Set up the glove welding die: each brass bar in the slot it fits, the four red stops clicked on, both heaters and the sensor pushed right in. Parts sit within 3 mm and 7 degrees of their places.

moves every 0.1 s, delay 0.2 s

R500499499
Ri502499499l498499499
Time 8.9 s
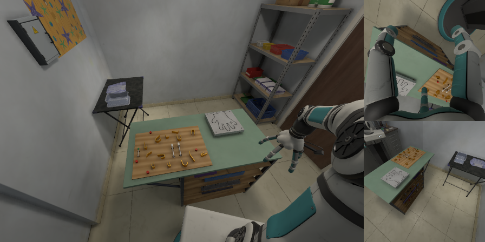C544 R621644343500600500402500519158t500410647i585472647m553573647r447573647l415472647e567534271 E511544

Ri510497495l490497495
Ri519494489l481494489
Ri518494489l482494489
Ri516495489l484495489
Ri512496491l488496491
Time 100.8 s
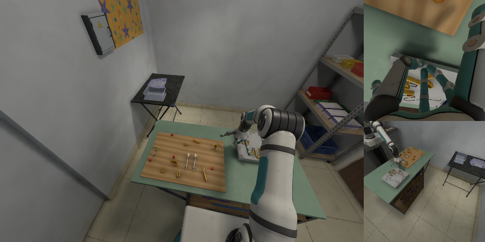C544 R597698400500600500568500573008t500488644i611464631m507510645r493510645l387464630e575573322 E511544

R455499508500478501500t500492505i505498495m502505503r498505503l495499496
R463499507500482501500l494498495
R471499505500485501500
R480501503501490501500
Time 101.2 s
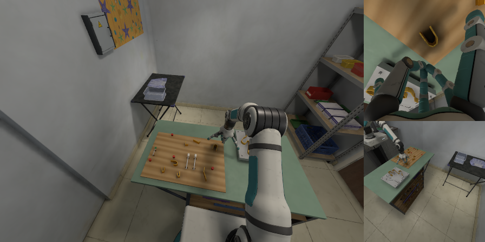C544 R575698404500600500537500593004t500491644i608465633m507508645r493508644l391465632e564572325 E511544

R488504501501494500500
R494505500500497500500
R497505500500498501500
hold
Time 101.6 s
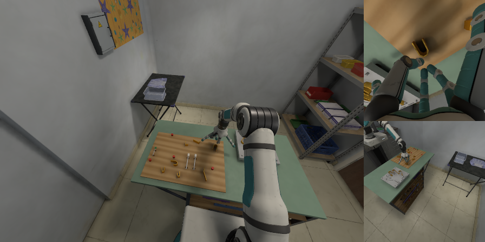C544 R567700405500600500523500597012t500486647i612463629m508511646r492511646l387463629e559573326 E511544

R501500499500500500500
hold
hold
hold
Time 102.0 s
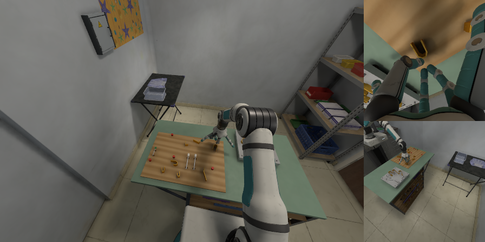C544 R566701406500600500522500598012t500486647i612463629m508511646r492511646l387463629e559574326 E511544

hold
hold
R502499498
hold
R501499499
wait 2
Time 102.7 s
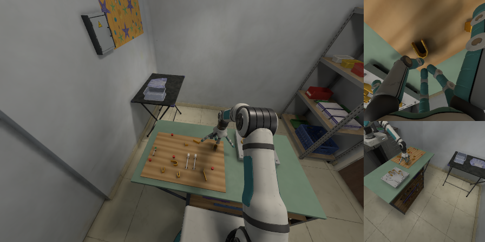C544 R567701406500600500522500598012t500486647i612463629m508511646r492511646l387463629e559574326 E511544

R500500499
R500502499
R500509498
R500516498
R500519499
R501519499
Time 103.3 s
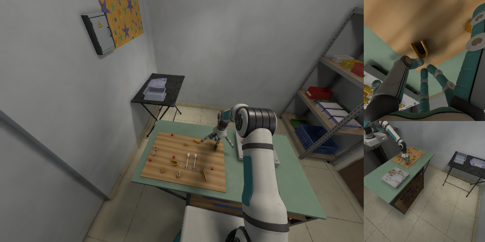C544 R566703406500600500522500598012t500486647i612463629m508511646r492511646l387463629e559575327 E511544

R501513499501500500500
R501507498t500502499m499499500r501499500
R501502499t500506499m497496500r502497500
R501501499t500505500
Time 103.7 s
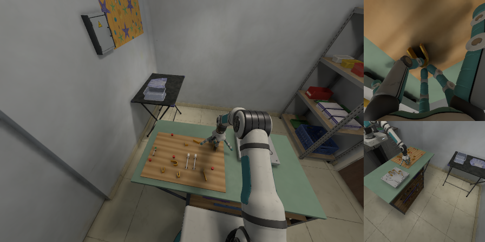C544 R566711405500600500522500598012t500486647i612463629m508511646r492511646l387463629e559580330 E511544

Rt500504500m497496500r503497500
Rt500504500m499499499r503496500
Rt500501500r504496500
Rr505495502
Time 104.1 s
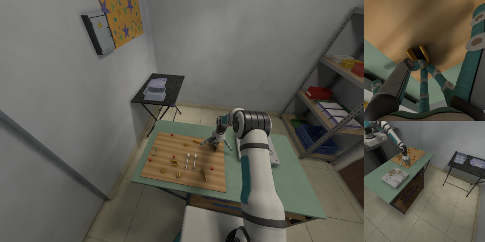C544 R566712406500600500522500598006t500490647i612463629m507509647r493509647l387463629e559581330 E511544

Rt500505497m496495497r504496497
Rt500513492i498501502m492489493r508490491l503501502
R500498499t500520486i496501504m488484488r511484483l506502505
R500494499t500521485i494502505m487483487r512484484l506502505
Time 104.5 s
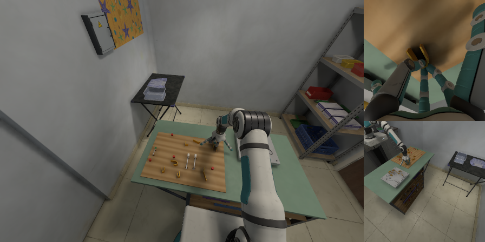C544 R566712406500600500522500598004t500491647i612463629m507509647r494508650l387463629e559581330 E511544

R501488499t500520486i494502505m488484488r512484486l506502505
R502478499i494502505l506502505
R503469498500502500500t500514492i494502505m491488492r509488491l506502505
R509468495500508500500t500515490i494502504m491487490r510487489l506502504
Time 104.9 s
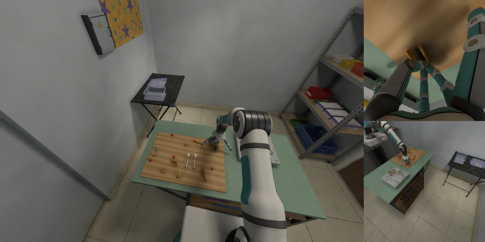C544 R566710405500600500522500598001t500493646i607465633m506507646r494507647l394465635e559579329 E511544

R517473493500515500500t500518488i494502504m489486489r511486488l506502504
R527484489500524501500t500520486i494502504m488484487r512484487l505502503
R536494485499533501500i493502504l506502503
R541498484499537500500i493502504l505502503
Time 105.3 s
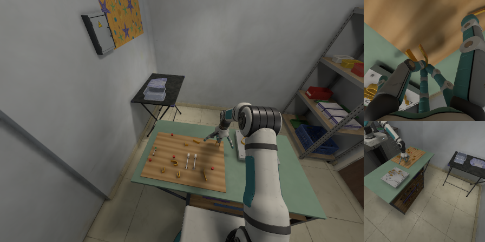C544 R570698404500600501534499594001t500492646i600467639m506507646r494507647l401468640e561571324 E511544

R542499483500539500500i493502504r512485487l505502503
R543499483500539500500i495502503l505501502
R543498482500539499500
R543499482500540499500
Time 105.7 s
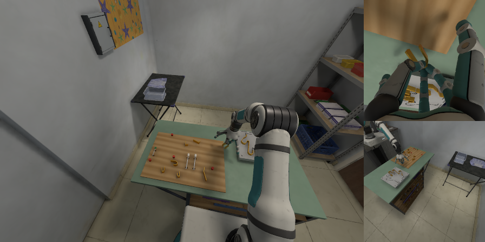C544 R587697398500600500578500562001t500493646i593469643m506507646r494507647l407470643e569568321 E511544

R542499483500540500500
R542499483500539500500
R543498483500539500500
R543498483500540500500
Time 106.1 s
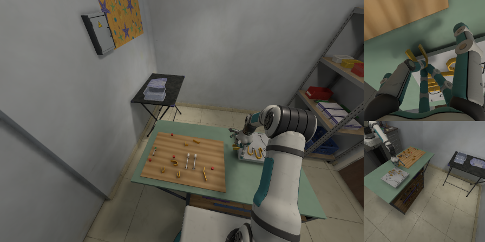C544 R606697390500600500600500506001t500493646i590471645m506507646r494507647l411471645e578567318 E511544

R542499483500540500500
R541499483500539500500
R540499484500537499500
R538499485500535499500
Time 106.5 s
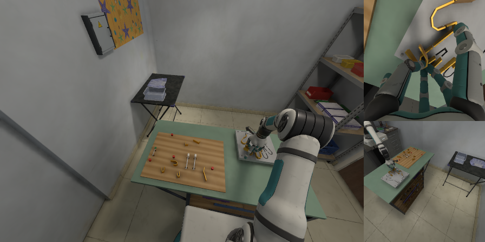C544 R625696383500600500585500447001t500493646i590471645m506507646r494507647l411471645e587569314 E511544

R534499486500532500500
R528499488500526500500
R521499490500520499500
R514499493500515499500
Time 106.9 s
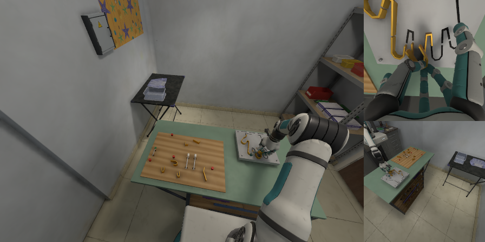C544 R642696377500600500545500411001t500493646i590471645m506507646r494507647l411471645e595571311 E511544

R510498496500510500500t500519487i499500500m488483486
R506498498500505500500
hold
R500499498
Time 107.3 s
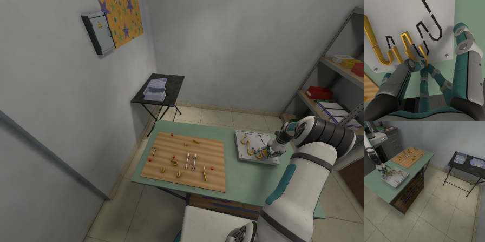C544 R649697374500600500522500402001t500493646i590471645m506507646r494507647l411471645e598573310 E511544

hold
hold
hold
R499499499500501500500
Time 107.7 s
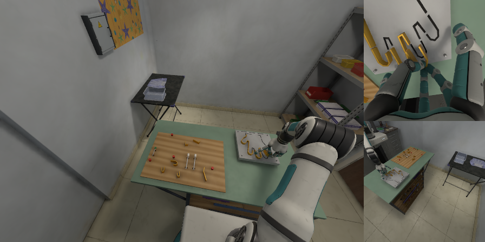C544 R650697374500600500521500402001t500493646i589471645m506507646r494507647l411471645e599573310 E511544

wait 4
R499498500
R498498500
hold
hold
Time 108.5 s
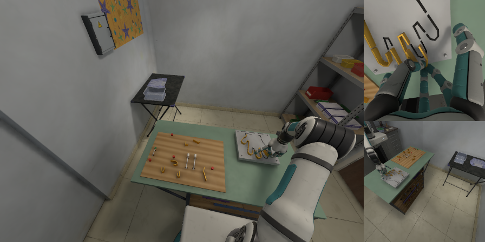C544 R650697374500600500520500402001t500493646i589471645m506507646r494507647l411471645e598573310 E511544

Rr511485488
hold
R499499499502501498500
R498501498505504495500
R498502498505505494500
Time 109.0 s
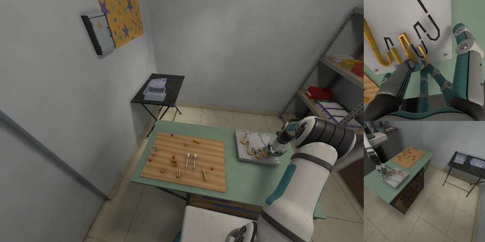C544 R650697374500600500520500402001t500493646i589471645m506507646r494507647l411471645e598573310 E511544

R498503498
R499504500
R500505500
R500504499
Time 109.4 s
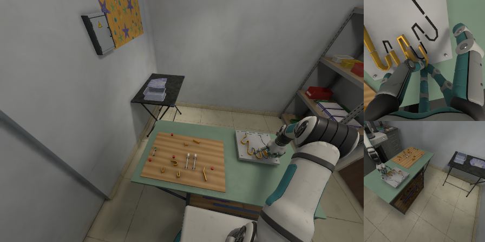C544 R649698374507600505515504401001t500493646i589471645m506507646r494507647l411471645e597570309 E511544

R500504498t499519487m487482485
R499505499
R499505499
R499504499
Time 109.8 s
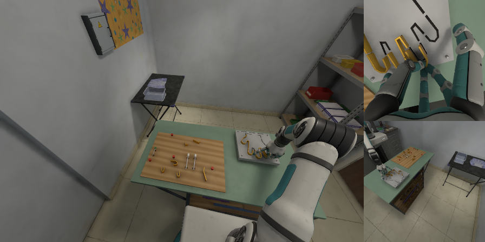C544 R649701374506600505515504401001t500493646i589471645m506507646r494507647l411471645e597572310 E511544

R500504499
R500504499
R500504499
R499504499
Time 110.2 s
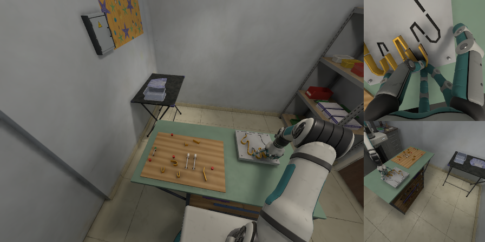C544 R649703374506600505515504401001t500492646i589471645m506507646r494507647l411471645e598573310 E511544

R499503499
hold
hold
R499499499
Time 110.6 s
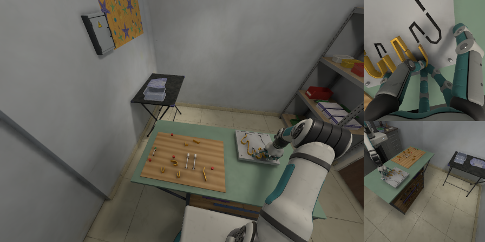C544 R649705374506600505515504401001t500492646i589471645m506507646r494507647l411471645e598574311 E511544

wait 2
Rt499511493m493490492r506492494
Rt500501499m499499499r501499499
R500498499t500499500m500501500r500501500
Rr499501500
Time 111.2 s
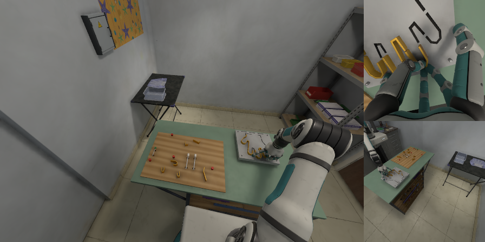C544 R649705374507600505515504401001t500492646i589471645m506507646r494507647l411471645e598574311 E511544

Rt500500499m500500499
R499498500t500500499m500500499r500501499
R499494500t500497499m502502499r499502499
R499489499
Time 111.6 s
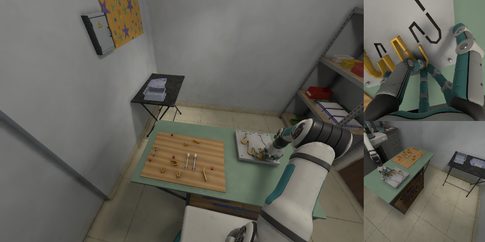C544 R649705374506600505515504401005t500490647i589471645m507509647r492508647l411471645e598574311 E511544

R498485499t500497500i502500499m501501500r499502500l498500499
R495483498500499500500i511496494l489497494
R485487496500496500500t500499501i513496492m500501501r500501500l484495491
R472495494500492500500t500497501i516495490m501502501r499502500
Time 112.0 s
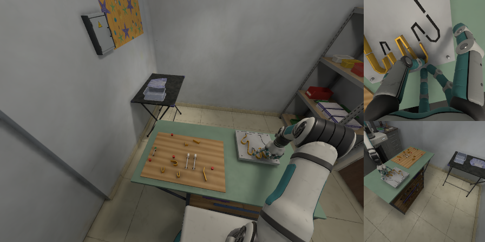C544 R649700374507600505515504401010t500487646i590471645m508510646r491510646l410470644e597572310 E511544

R457499492500488501500t500494500i514496490m503505500r497505500l488496491
R445499491499486501500t500491500i511497492m505507500r495508500l491497493
R439499489499484501500i506498495l493498494
R437499488499483501500i504499497
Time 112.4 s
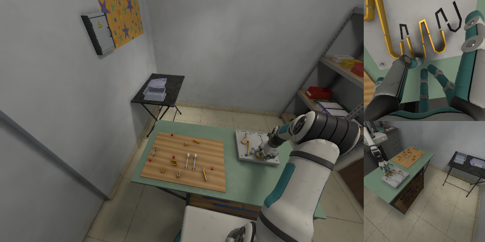C544 R634698371505600506529504404017t500483646i607465634m510513646r490513646l393465634e591565308 E511544

R436499488499483501500i502499498
R436499489499483501500m501501500l499500499
R437499489499483501500
R437499489499483501500
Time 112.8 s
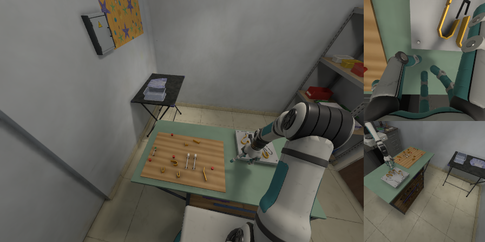C544 R606698366503600505553503415029t500477647i613464629m513518647r486519646l388464630e579556307 E511544

R436499488499483501500i502499498
R436499488499483501500
R437500489499483501500
R437500489499483501500i504499496
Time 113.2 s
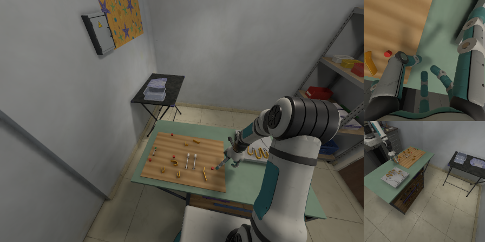C544 R577698361502600504573501432030t500477647i609464633m514518646r486519646l387464629e566550305 E511544

R437499489499483502500
R437499489499483502500
R437499489499483501500i503499497
R437499489499483501500
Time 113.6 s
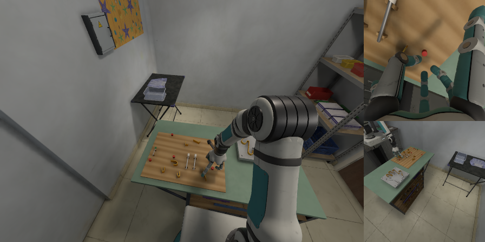C544 R549698357501600503589501454030t500477647i610464632m514518646r486519646l387464629e552548303 E511544

R438499489499484501500
R440499490499484501500i504499496
R445499491499485501500
R451500492499487501500
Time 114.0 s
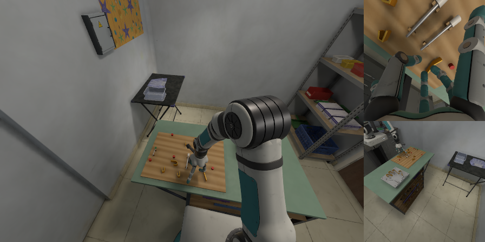C544 R521698352500600502597500478030t500477647i610464632m514518646r486519646l387464629e538547301 E511544

R459499493499490500500
R468499494499492500500
R478502496500494501500
R486504497500496501500
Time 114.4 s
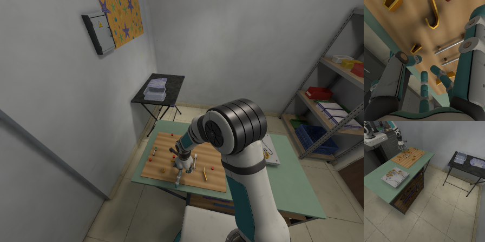C544 R501698348501600501600499496030t500477647i611464631m514518646r486519646l387464629e527549300 E511544

R493505498
R497505498500499501500
hold
hold
